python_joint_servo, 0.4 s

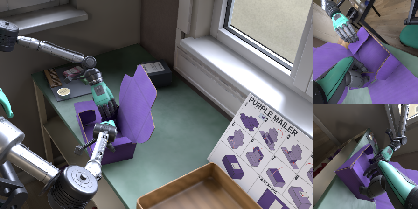R joints 51 51 -77 104 67 -31 -45, 464 -82 82, 40 2 -92, 8 100 6, 34, tips 16 23 125, 20 71 125, 4 74 126, -12 68 121, -27 69 109. L joints 66 32 -87 60 117 -51 -99, 545 110 48, 23 -6 -97, 22 98 -1, 0, tips 15 -43 124, 21 -56 126, 4 -53 125, -12 -51 122, -28 -51 109. Torso joints 292. Base. Camera -32 -1057 1141, 45 64 -62, 83 -55 5
right.servo_j([0.891, 0.887, -1.345, 1.807, 1.168, -0.535, -0.781])
right.gripper.move(0.034)
right.move_thumb(0.016, 0.023, 0.125)
right.move_index(0.020, 0.071, 0.125)
right.move_middle(0.004, 0.074, 0.126)
right.move_ring(-0.012, 0.068, 0.121)
right.move_little(-0.027, 0.069, 0.109)
left.servo_j([1.158, 0.556, -1.522, 1.051, 2.037, -0.886, -1.726])
left.gripper.move(0.000)
left.move_thumb(0.015, -0.043, 0.124)
left.move_index(0.021, -0.056, 0.126)
left.move_middle(0.004, -0.053, 0.125)
left.move_ring(-0.012, -0.051, 0.122)
left.move_little(-0.028, -0.051, 0.109)
torso.move(0.292)
base.move(0.000, 0.000, 0.000)

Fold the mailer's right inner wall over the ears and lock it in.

right.servo_j([0.893, 0.871, -1.351, 1.781, 1.173, -0.542, -0.792])
right.gripper.move(0.030)
right.move_thumb(0.015, 0.027, 0.125)
right.move_index(0.022, 0.071, 0.125)
right.move_middle(0.004, 0.073, 0.126)
right.move_little(-0.027, 0.070, 0.109)
left.servo_j([1.118, 0.533, -1.529, 1.024, 2.048, -0.830, -1.781])
left.move_thumb(0.019, -0.073, 0.109)
left.move_index(0.020, -0.039, 0.119)
left.move_middle(0.004, -0.047, 0.121)
left.move_ring(-0.012, -0.048, 0.120)
left.move_little(-0.027, -0.051, 0.109)
torso.move(0.290)
